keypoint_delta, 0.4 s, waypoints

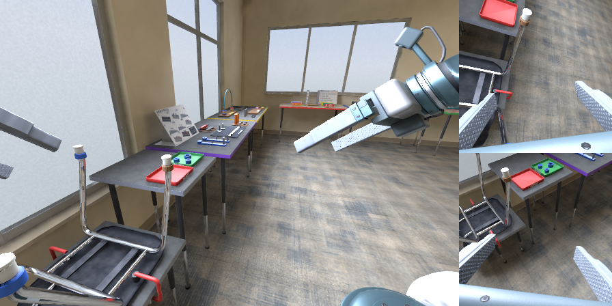R 199 131 396, -50 65 58, 83 17 53, 128. L -365 130 321, 41 71 57, 89 -44 -10, 128. Base. Camera 478, 0 35 94, 100 0 0

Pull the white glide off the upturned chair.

R501500500499501501499501501 L501500500 B476370569
